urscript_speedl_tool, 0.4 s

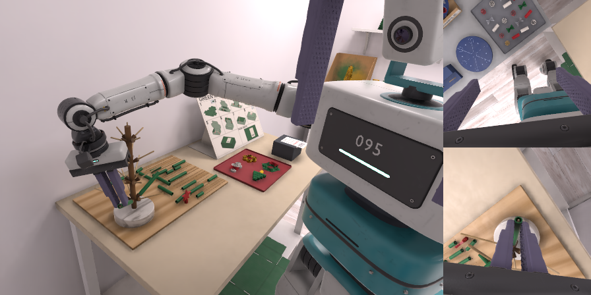R -234 450 565, 21 97 15, -97 23 -12, 11. L 121 79 196, 0 100 0, -42 0 91, 128. Base. Camera 581, 3 43 90, 100 -8 0

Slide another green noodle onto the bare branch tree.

speedl(in_tool([-0.001, -0.001, 0.002, 0.00, 0.00, 0.00]), a=5) # right
rq_move(211) # right
speedl(in_tool([0.000, 0.000, 0.000, 0.00, 0.00, 0.00]), a=5) # left
rq_move(0) # left
set_base([0.000, 0.000, 0.000])
